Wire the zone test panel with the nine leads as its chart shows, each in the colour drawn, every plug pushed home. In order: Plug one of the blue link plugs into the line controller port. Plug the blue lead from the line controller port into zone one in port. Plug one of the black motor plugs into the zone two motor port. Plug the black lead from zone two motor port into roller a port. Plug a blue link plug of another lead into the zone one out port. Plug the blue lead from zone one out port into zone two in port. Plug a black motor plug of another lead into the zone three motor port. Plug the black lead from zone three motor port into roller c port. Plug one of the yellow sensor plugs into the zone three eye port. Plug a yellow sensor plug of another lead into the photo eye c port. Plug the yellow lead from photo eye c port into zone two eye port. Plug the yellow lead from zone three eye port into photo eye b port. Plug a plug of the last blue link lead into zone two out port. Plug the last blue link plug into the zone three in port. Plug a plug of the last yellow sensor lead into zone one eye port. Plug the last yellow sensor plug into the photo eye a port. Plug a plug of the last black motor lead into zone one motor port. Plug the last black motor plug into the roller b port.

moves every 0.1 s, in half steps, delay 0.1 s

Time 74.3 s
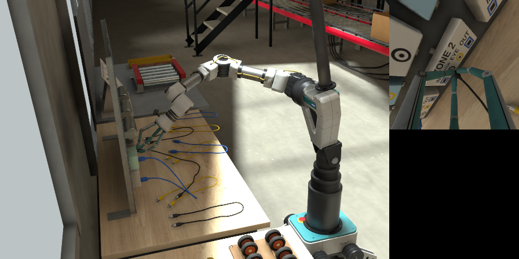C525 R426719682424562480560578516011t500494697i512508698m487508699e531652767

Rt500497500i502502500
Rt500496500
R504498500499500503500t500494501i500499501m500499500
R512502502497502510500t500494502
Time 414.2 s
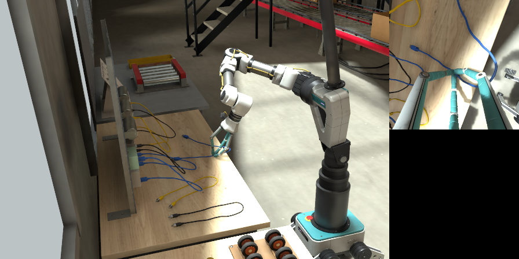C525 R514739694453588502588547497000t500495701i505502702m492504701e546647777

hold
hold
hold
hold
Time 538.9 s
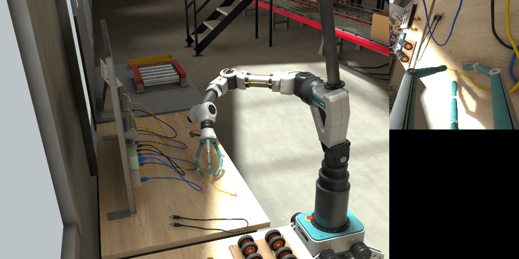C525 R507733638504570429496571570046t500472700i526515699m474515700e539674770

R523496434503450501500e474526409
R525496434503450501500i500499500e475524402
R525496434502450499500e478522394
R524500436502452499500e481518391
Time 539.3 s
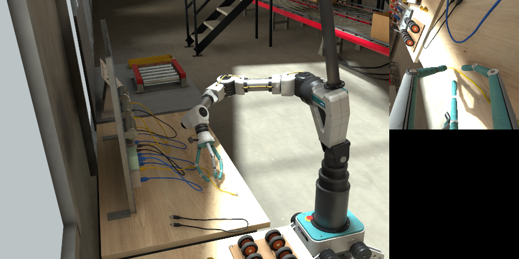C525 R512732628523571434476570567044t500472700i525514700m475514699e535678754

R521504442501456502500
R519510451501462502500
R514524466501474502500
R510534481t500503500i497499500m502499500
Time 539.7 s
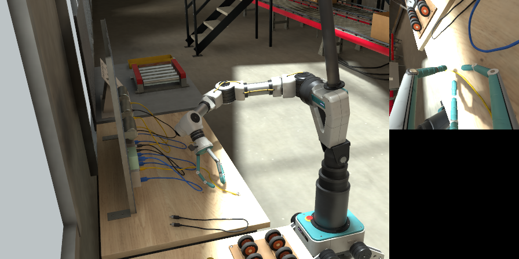C525 R516734620539572442460570560044t500472700i525514700m475514699e533680738

R504532494t500505500i495498500m504498500
R500520500t500505500i495498500m504498500
Rt500505500i495498500m504498500
R501508502t500505500i495499500m505499500
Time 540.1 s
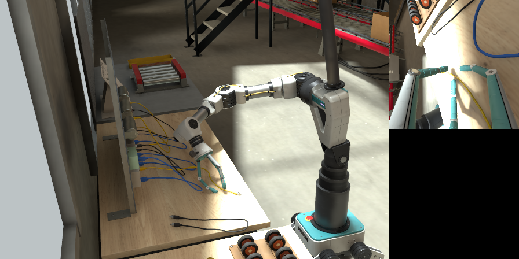C525 R516738618541572443458570558034t500477700i520510699m478510699e533682736

Rt500505500i495499500
R501506502t500505500i496499500m504500500
R501506502t500505500i496499501m504500501
Rt500505500i496499501m504500501
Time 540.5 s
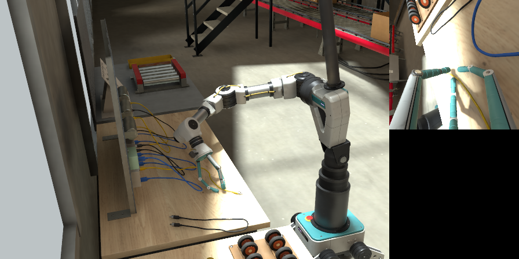C525 R516739619541572443458570558021t500484700i515507699m483507699e533683736

R501506502t500505500i496500501m504501501
Rt500505500i495499500m505500500
R501506502t500505500i494499500m505500500
Rt500505500i495499500m505500500
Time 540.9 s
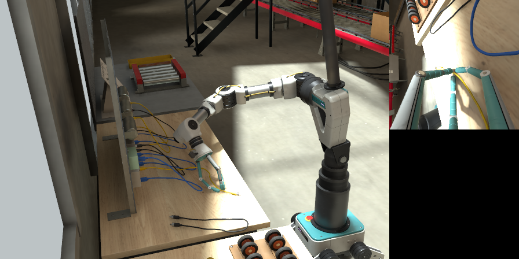C525 R516739619541572443458570558008t500491700i510503699m488504699e533683737

R501504502t500505500i495499500m504501501
R501504502t500505500i495499500m504501501
Rt500506500i495499500m504500501
Rt500507499i494499499m505500500
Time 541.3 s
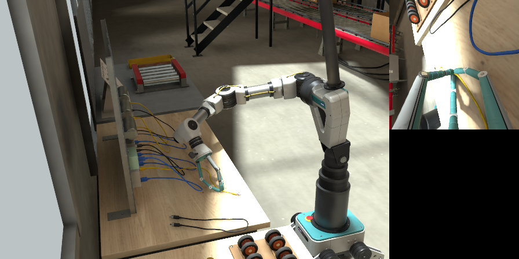C525 R515739619541572443458570558001t500494701i507501700m492502700e533683737

Ri493498499m506499499
Rt500507498i492498499m507499499
hold
Rm507499499
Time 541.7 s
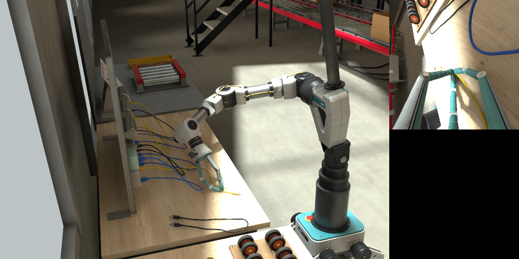C525 R515739619541571443458570558000t500494702i506501701m493501700e533683737

Rm508498499
hold
Rt500509497i491498497m508499497
Rt500513495i485495494m513495494
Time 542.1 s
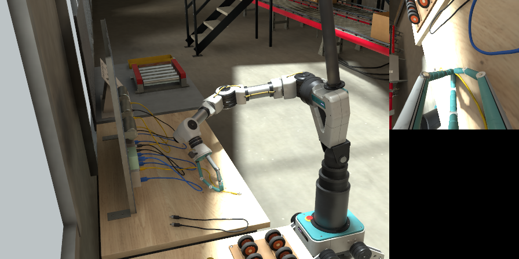C525 R515739620541571443458570558000t500494702i506501701m493501701e533683737

R503500501502504499500t500516493i482492492m517493492
R505492507500506500500
R504486516500516500500
R504486524500528500500
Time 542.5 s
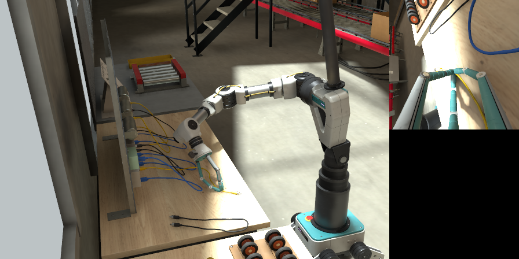C525 R515739620540572443459570559000t500496701i505502701m494502701e533683740

R504488531498540501500m516492493
R504492537497544499500
R504494537497546499500
R504494537497546499500t500514495
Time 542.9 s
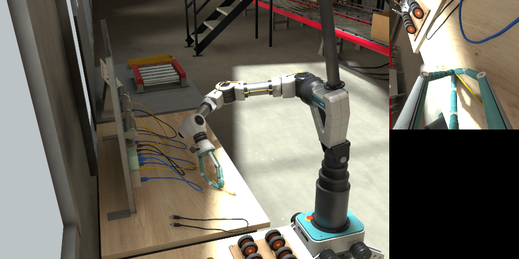C525 R515738625527571435473570566000t500497700i505502701m494502701e535681754

R505496534497546499500e519472579
R504496535497546499500
R501496534497546499500
R500498532497546499500
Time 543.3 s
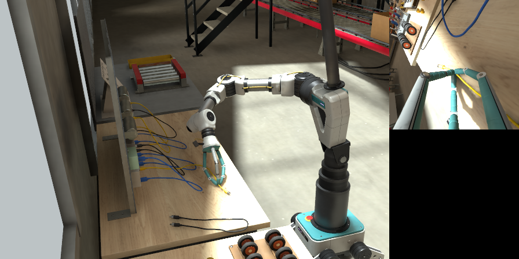C525 R513737630509570429491571569000t500497701i505503701m494502701e538675767

R499498530497546499500
R498498527498546501500
R497498525498546501500
R497500525498546501500
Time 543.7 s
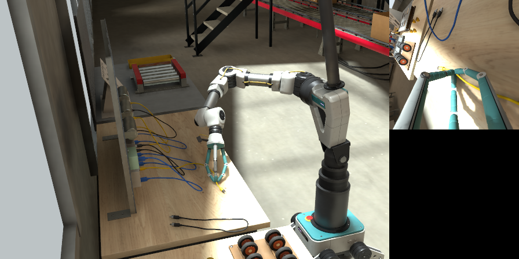C525 R511737636489569428510573568000t500497701i505503701m494502700e540663772

R499502524497546499500e510408483
R498502522497546499500e507436486
R496502521497546499500e503470492
R492502518500544500500
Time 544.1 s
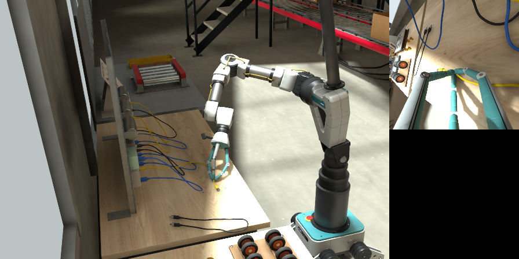C525 R510738640472568432526574562000t500497701i505503701m494502700e542651769

R487506516500542500500
R487510512501538502500
R489510509499530503500
hold
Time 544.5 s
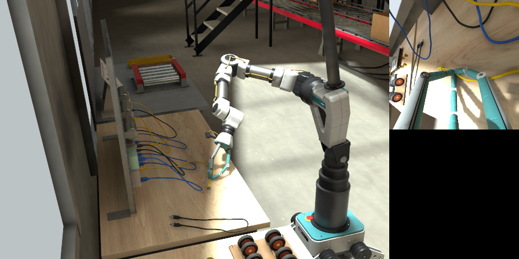C525 R507739643457567440540574554000t500497701i505502701m494502700e540655768

hold
R500502500502504499500
hold
hold
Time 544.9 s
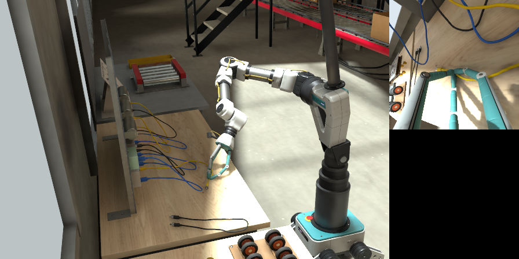C525 R506739644453567442542575552000t500496701i505502701m494502700e540656768

hold
R500498500
R499494498t500507496i489495494m510496495
R499488498t500495498i501502497m499502498
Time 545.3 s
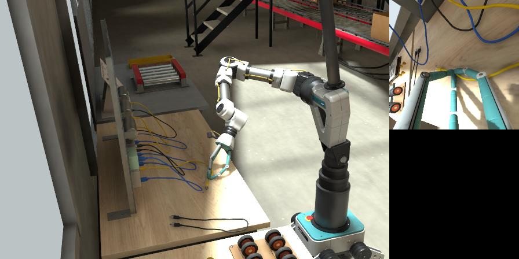C525 R506739644453567443543574552000t500496701i505502701m494502700e540656768

R498484496500498500500t500486499i509506498m491506499
R499482492498490501500t500487500i511507499m490507500e506488508
R497486488498482501500i509506501e507482506
R495488483496472502500i503502501e507480508
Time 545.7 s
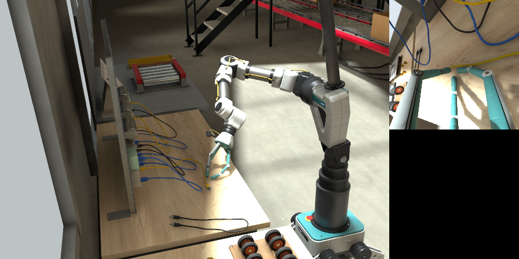C525 R505737643455567440540575553023t500482699i516509699m484509699e541654768

R492488480494464502500t500499500
R491490478494462502500e505488507
R489490479493462503500e502516516
R488492477493462503500e497564525
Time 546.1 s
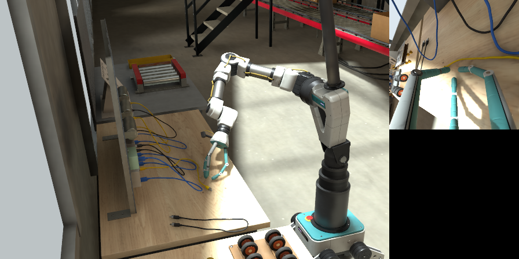C525 R505736639468565431528576558024t500481699i516509700m484510699e541651769

R486496476493462503500e495616535
R484500476493460505500
R486506477493458503500
R492508481493464503500
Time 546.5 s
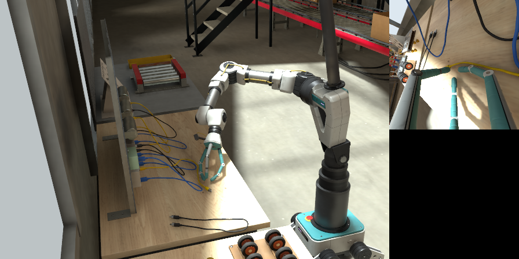C525 R503736635483563424514578561024t500481699i516509700m484510699e540669773

R497514486493474503500
R501514491
R501510493
R503504497498498501500
